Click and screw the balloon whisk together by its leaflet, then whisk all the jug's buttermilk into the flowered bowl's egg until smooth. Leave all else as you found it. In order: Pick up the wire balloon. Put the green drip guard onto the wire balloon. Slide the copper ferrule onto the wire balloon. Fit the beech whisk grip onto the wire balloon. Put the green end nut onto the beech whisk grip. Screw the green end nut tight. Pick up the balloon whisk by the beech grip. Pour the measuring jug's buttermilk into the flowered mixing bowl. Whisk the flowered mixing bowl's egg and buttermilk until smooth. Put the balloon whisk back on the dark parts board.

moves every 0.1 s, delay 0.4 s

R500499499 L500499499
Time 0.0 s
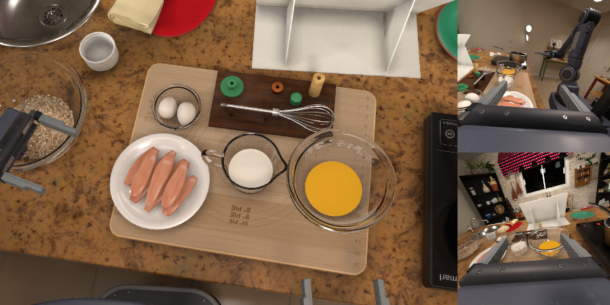C570 R544688263499510599599515499110e495623217 L422690316593507465466488407110e350639276

hold
Re494504497 Le500503497
R499499499e489508495 L499499499e500506495
Re485511493 Le500508493
Re483514492 Le501510492
Re481517492 Le501512491
Re481519492 Le501514490
Re483519493 Le500514491
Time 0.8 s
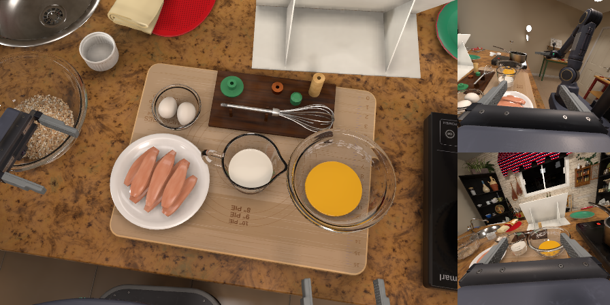C570 R543688263499510599599515499110e491626215 L422690316593507465466487407110e350642275

Re485518494 Le500513492
Re488515496 Le500511494
R500500499e491513497 L500500499e501510495
Re495509498 Le501507497
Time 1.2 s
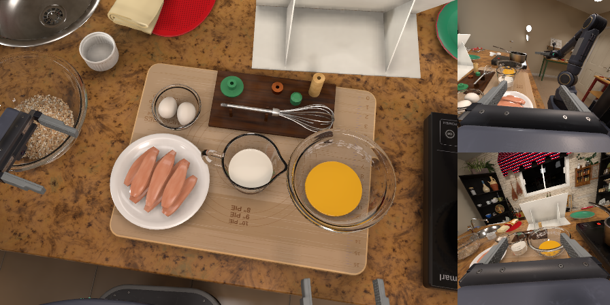C570 R543688263499511599599515499110e483634212 L422690316593507465466487407110e350648271

hold
hold
hold
hold
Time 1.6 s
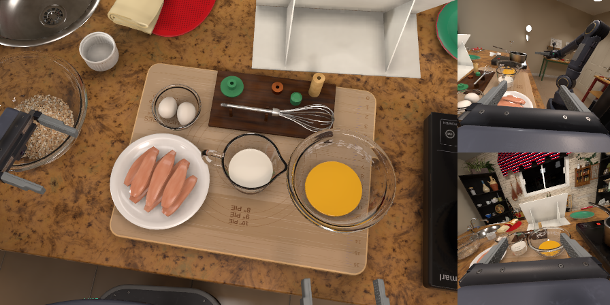C570 R544688263499511599599515499110e479639210 L422690316593507464465487407110e350652268

hold
B500499500
B502492499
B505481496
B507469494
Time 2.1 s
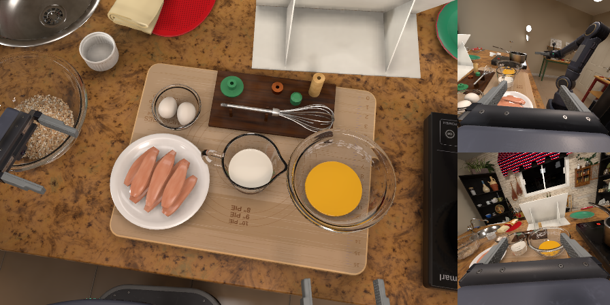C570 R544688263499510599599515499110e479639210 L422690316593507464465488407110e350652268

B509458493
B511450491
R501500499 B512444490
B513440489
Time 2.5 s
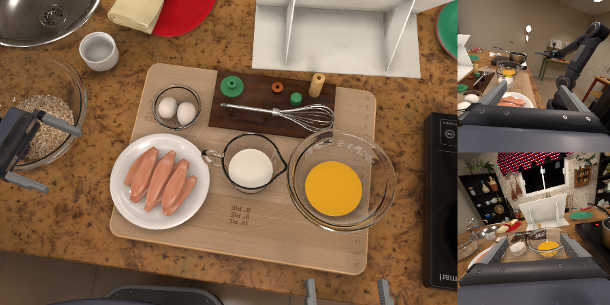C570 R551688263501510599599514498110e487639211 L430690317593507464465488407110e359652271

B514437489
B514439489
B513443490
B512447490
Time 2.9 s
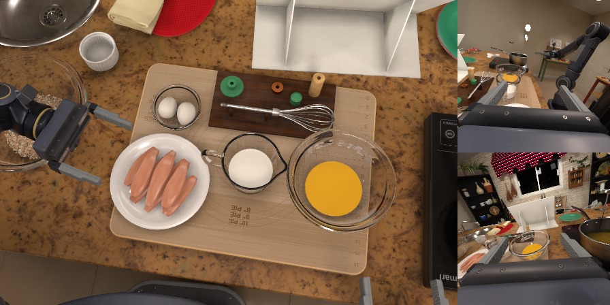C570 R577688263504510599599514495110e511639213 L458690321592507461462488408110e385652276

B510455492
B508464494
B505476496
B503487497
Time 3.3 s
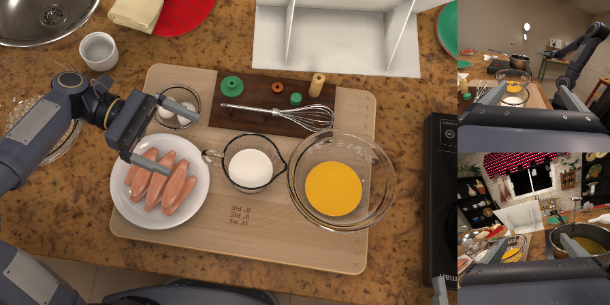C570 R605688262507510599599515492110e537639214 L488690324590507458459487410110e413652281

hold
hold
hold
hold
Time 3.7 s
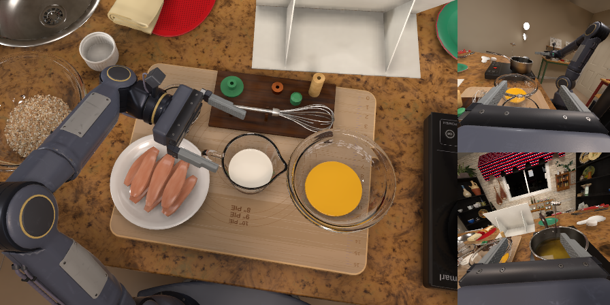C570 R618688261508510599598515491110e548639214 L502690324590507457458487410110e425652283

hold
hold
R498500500500500500497 L499500500500499501495
R493501506499497498500 L496500505501496505500
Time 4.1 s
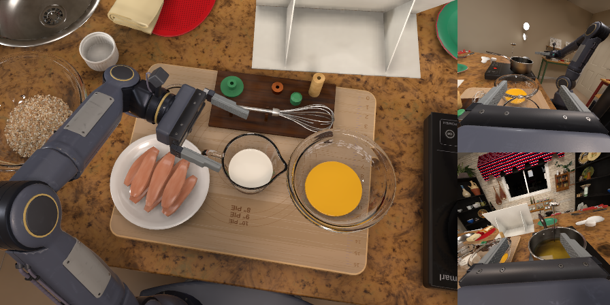C570 R617688261508510599598515490110e548639214 L501690324590507457458488410110e426652283

R487503514497494496491 L492501510502492509489
R479505522495490495500 L490502514502490511500
R473506528493488493486 L489503516502489513494
R470507532493487492500 L489503516502489513500
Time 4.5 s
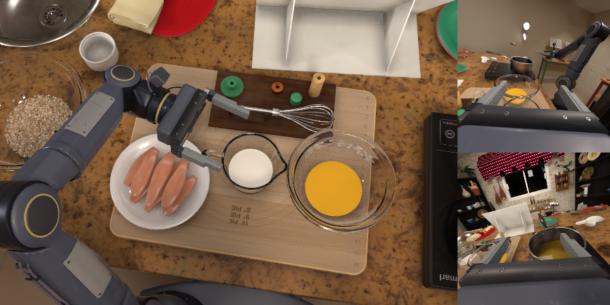C570 R617689262508511599599514491110e548639214 L501690325590508458459487410110e425651282

R469507533493486492494 L488503515502488513494
R470507531492486493500 L488503515502488513500
R470507531492486493494 L488502516502488514494
R470508532493486492500 L488502516502489514500
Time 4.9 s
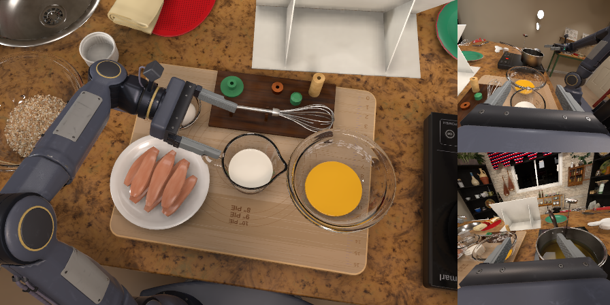C570 R605691275491520598600503508095e543640211 L496692333592528474478484404093e425648276

R470508532493485492494 L488502515503489513494
R471507531493486492500 L487502516503488513500
R471507531493486492494 L487502515502488513494
R471507530493486492500e517498507 L487502515502489513500
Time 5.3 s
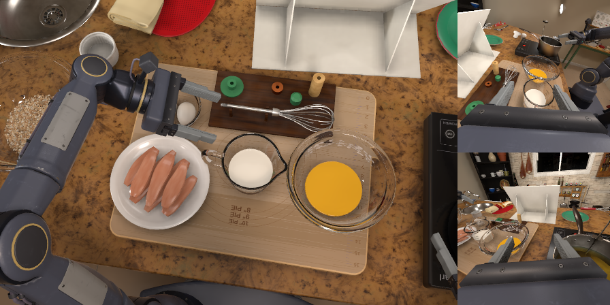C570 R594695288476532592596496527083e544641208 L491693339589545490497484401081e425646270

R471507531492486493494 L486502516502489513495
R471508531492486493500 L486502516502488513500
R472508531493486492495 L487501515502489513496
R472508530493486492500 L488500512502490512500
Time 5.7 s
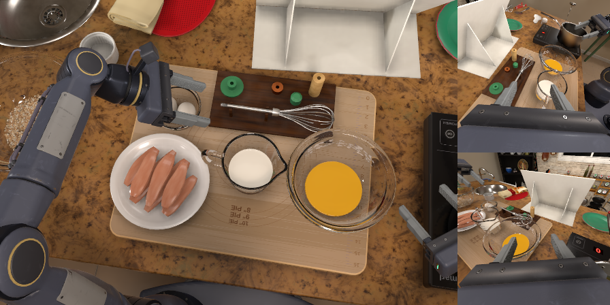C570 R579699304460547579585488551071e550641208 L485694347577564508519489402069e426645266

R472508530493486492495 L490500510502492509500
R473509530493487492500 L494499505501496505500
R472509531493486493496
R472510531493486493500
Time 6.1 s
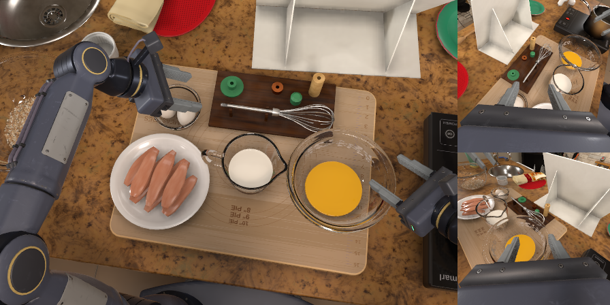C570 R568702316452559564572486568060e564640215 L480695353563575520534496406060e427644265

R473511531493486492497
R473511530493487492500 L500500498
R472512531493486492500
R473513530493486492500
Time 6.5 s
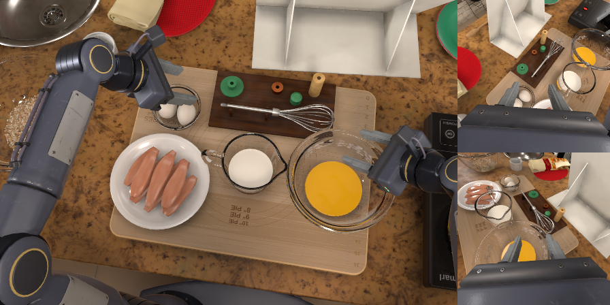C570 R554707332447573543552488585051e584645230 L478695356556579524540500408060e427644265

R474513529493487492495
R475512528494487492500
R478510525495488493500
R483508519496491495500
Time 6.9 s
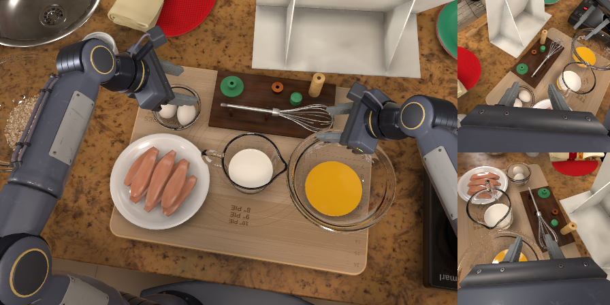C570 R544712344448582525533492594048e593655257 L478695355556579524540500408060e427644265

R489505512497495497500
R495502505
R499500500500499500500
hold
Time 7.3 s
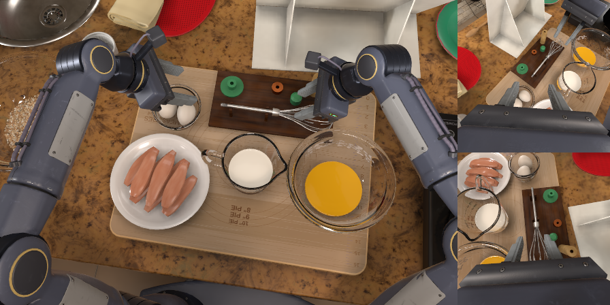C570 R533717356455589508514499599043e586664279 L478695355557579524540500408060e427644265

hold
hold
hold
hold
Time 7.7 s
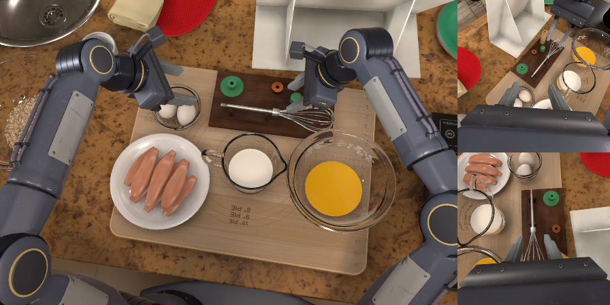C570 R532718358456590504511501599043e584666282 L478695355557579524540500408060e427644265

R500498498 L500499498
hold
L501499498
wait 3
Re496497499
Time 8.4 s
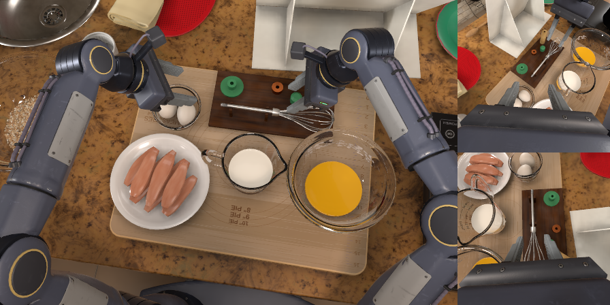C570 R532718358456590504511500599043e584666282 L478695355557579524540500408060e427644264

Re490492497
Re487490496
Re486490496
Re486491497
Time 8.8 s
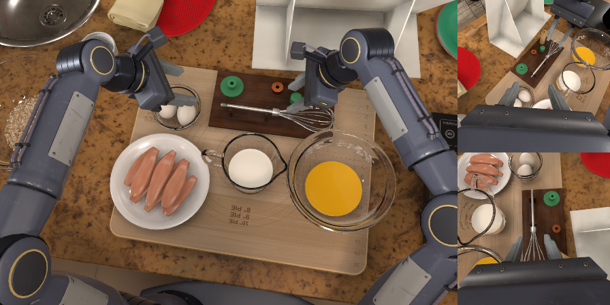C570 R532718358456590504511501599043e583665281 L478695355557579524540500408060e427644264

Re486492497
hold
hold
hold
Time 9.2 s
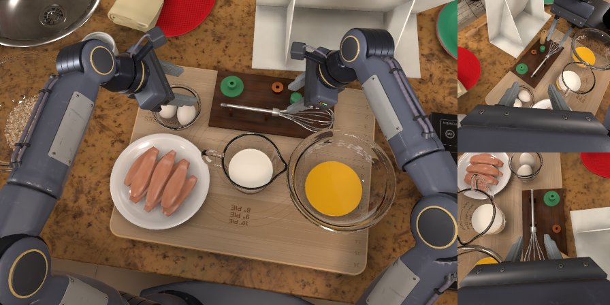C570 R532718358456590504511501599043e578660280 L478695355557579524540500408060e427644264

R499505499500501494497
R496511499499501489500
R494515499498501486500
R494517499498502484500
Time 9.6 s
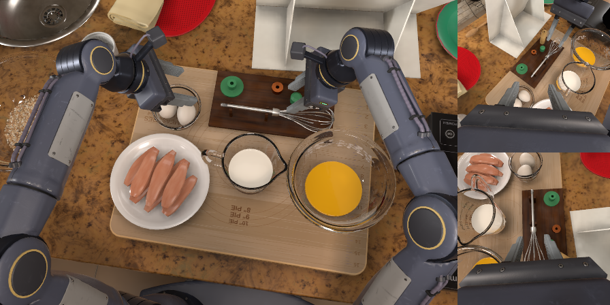C570 R532718358457590505511500599043e576659279 L478695355557579524540500408060e427644264

R494517499499502484496
R494517498499501485492
R494521498498501487500
R496524499499501489500
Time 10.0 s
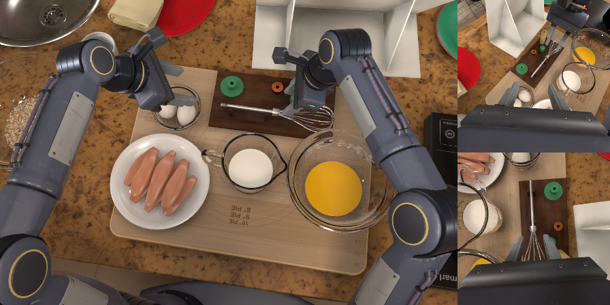C570 R529725358478597503514500599036e568659282 L478695355557579524540500408060e427644264

R498521499500501494500
R499515499500500498500
R500508499
R500502499500500500500
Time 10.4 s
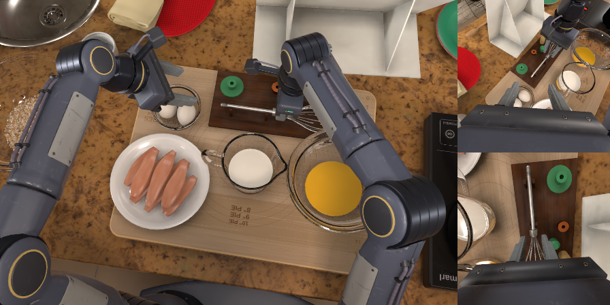C570 R527734358495600501515500599032e559660286 L478695355557579524540500408060e427644264

hold
R501499499500500500468
hold
hold
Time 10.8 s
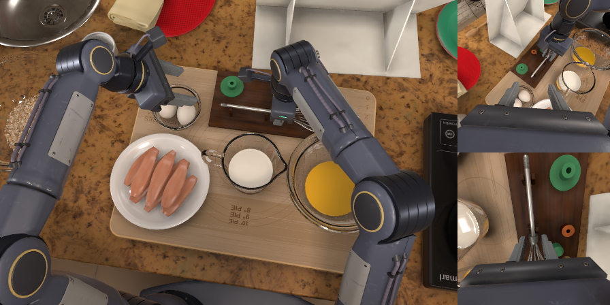C570 R527738358497600501515500599032e558661287 L478695355557579524540500408060e427644264

hold
hold
hold
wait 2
R500489499501501503500
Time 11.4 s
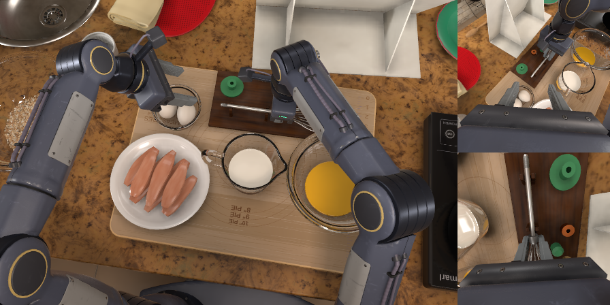C570 R527738358497600501515500599017e558661287 L478695355557579524540500408060e427644264

R500479500502502506500
R500476502504503510500
R500480504506504514500
R502482504507505517500
R503483503506505517500
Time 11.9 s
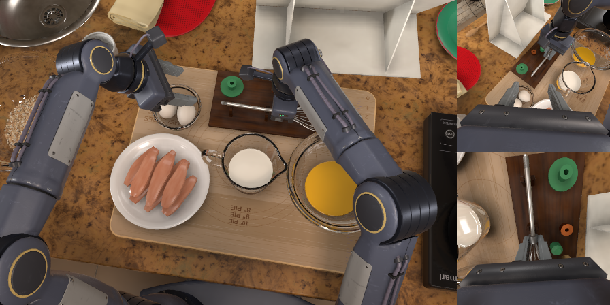C570 R527732359491600503517499599017e560660285 L478695355557579524540500408060e427644264

R504483503506505517500
R504484503507504517500
R505485502507504516500
R506485502506505516500
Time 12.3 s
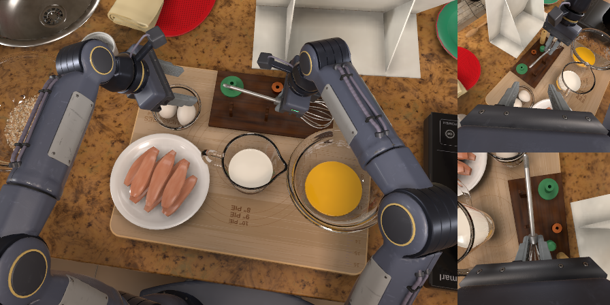C570 R527725361467594514525495597017e569657279 L478695355557579524540500408060e427644264

R507486502506505517500
R508488501506504517500 L500500500501499500497
R509488500507504516500 L503505506
R509489500507505516500 L507510514500498500500
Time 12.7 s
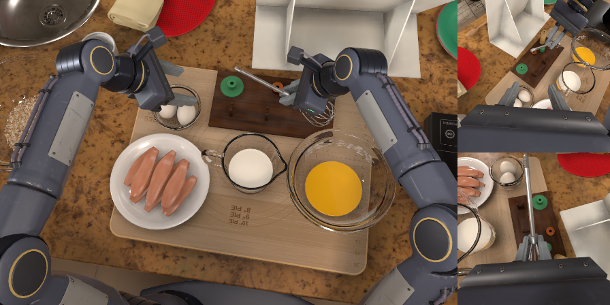C570 R529719362450583524533492594017e578656273 L478695355557579524540500408060e427644264

R510490500506505517500 L512518524500495500500
R511492499506505517500 L516523531500494500500
R511492499506505516500 L518527532500494500487
R511493498507504516500 L520530531501494500482
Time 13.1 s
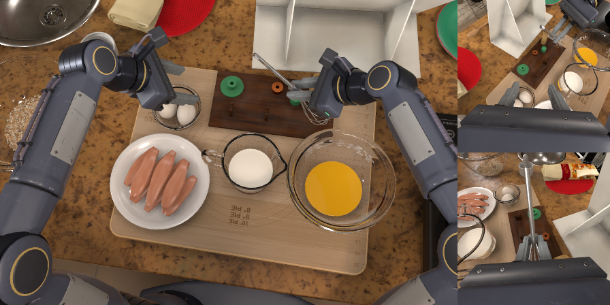C570 R533715363433565536541492591017e588657267 L479698358556579525541500409060e428644267

R512494497507504517500 L522533526501495500500
R513496497506505516500e527519493 L524535521501497500500
R509502498504503512500 L524534513501498500500
R505507498503502508500 L524533508501499500496
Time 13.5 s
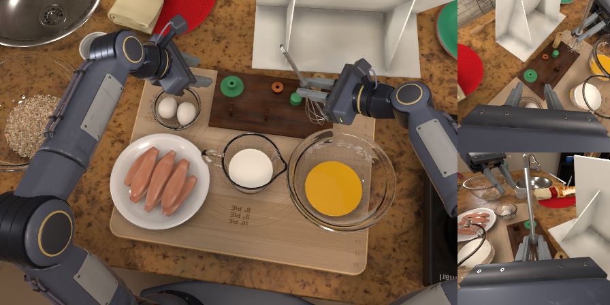C570 R538711363422540547550496586017e597660263 L488711374553579531550500413039e434648281

R501506499 L518525504
L511515501
L504507499
L501502499
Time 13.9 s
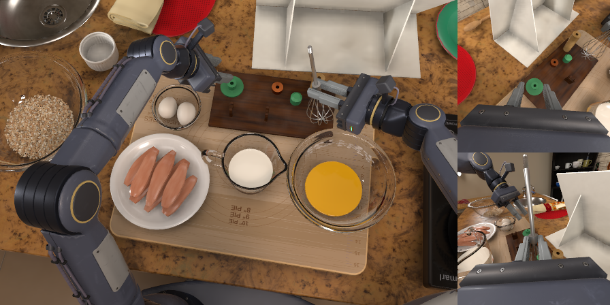C570 R542713362419525553554499584017e606668260 L498725380552579532552500414035e441653291

hold
hold
hold
hold
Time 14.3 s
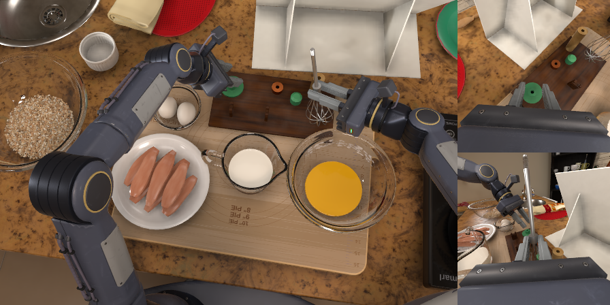C570 R542713362419525553554499584017e607668261 L501729380552579532552501414035e442654293

R499500499 L498498499
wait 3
L499506500499500500500
L499513500
L499517500
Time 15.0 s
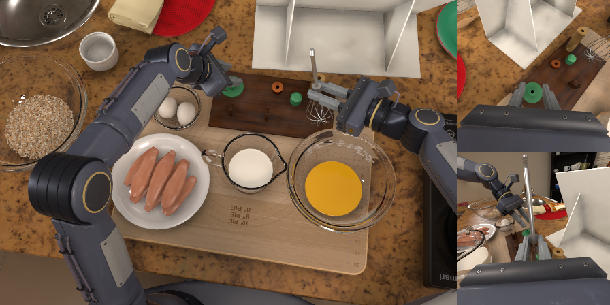C570 R542713362419525553554499584017e607668261 L501729380552579532552501414035e442654293

L499518499
L499515499
L499511499
L500506499
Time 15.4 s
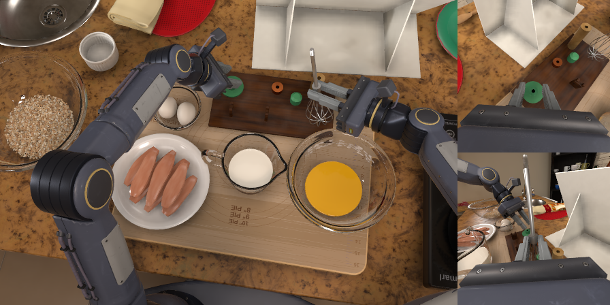C570 R542713362419525553554499584017e607668261 L501734380552579532552500414035e442655295

hold
L499499499
L499499499500500500465
hold
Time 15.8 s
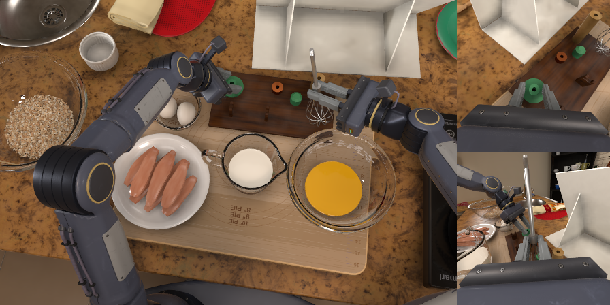C570 R542713362419525553554499584017e607668261 L501739380553579532552500414035e442657297

hold
hold
hold
hold
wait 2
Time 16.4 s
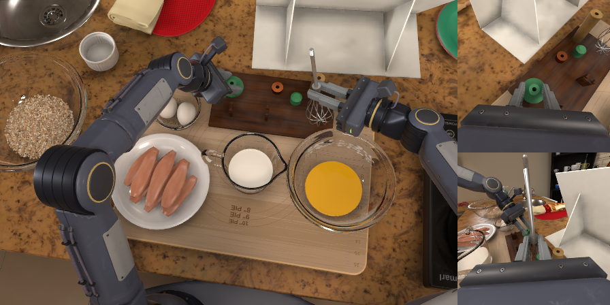C570 R542713362419524553554499584017e607668261 L500739380552579531552500414021e442657297

L499488499
L498476498500500499500
L496463497499501498500
L494455496499502497500
L498451493498503497500
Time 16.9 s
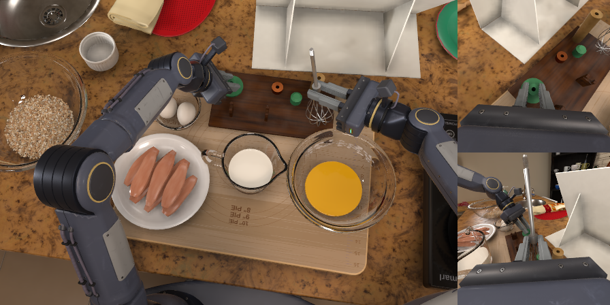C570 R542713362419524553554499584017e607668261 L500738380552579532552500414021e442656297

L505452490497504496500
L515454486498504495500
L524458483498504494500
L528458482497504495500
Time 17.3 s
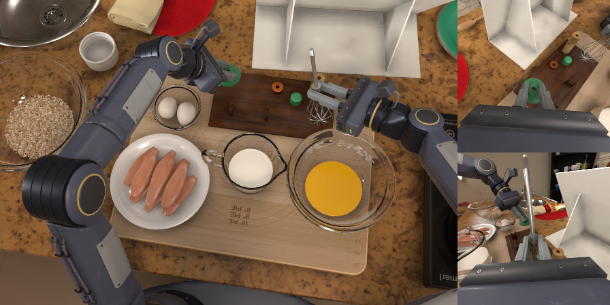C570 R542713362419524553554499584017e607668261 L499717378557577528549496413021e440652291

L529460482497504495500
L529461481498504495500
L528461481498504495500
L527462482497504495500
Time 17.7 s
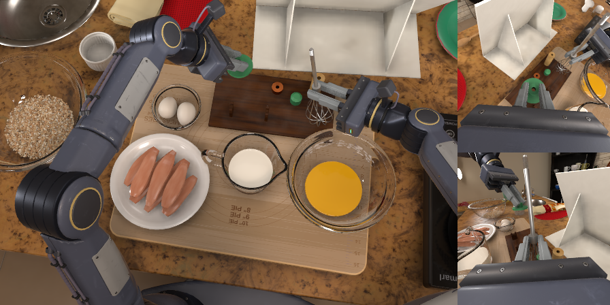C570 R542713362419524553554499584017e607668261 L508700372563574522544489411021e441650287

L525466484497504495500
L518475488499503496500
L511484492
L505492496500501499500
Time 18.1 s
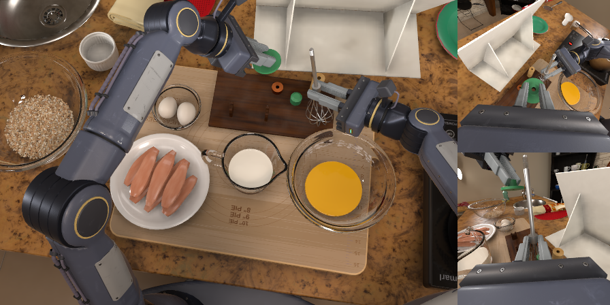C570 R542713362419524553554499584017e607668261 L522681364570570514537482409021e445649285

L501497498499500499500
hold
hold
hold
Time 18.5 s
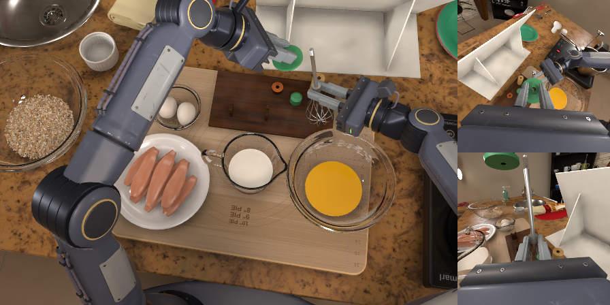C570 R542713362419524553554499584017e607668261 L527676361573568512534480408021e447649285

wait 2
L507499503
L515497507500500499500
L520497509
L521496509500500498500
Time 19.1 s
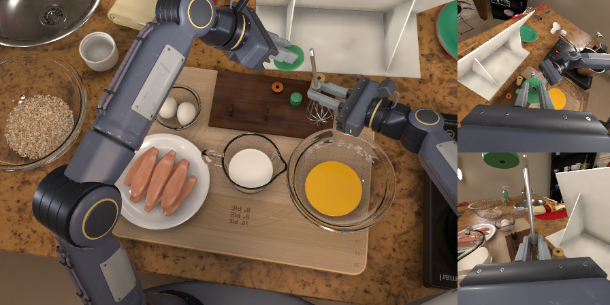C570 R542713362419524553554499584017e607668261 L527675361573567512534480408021e447649286

L517500507
L509504503
L504505500
L501505498
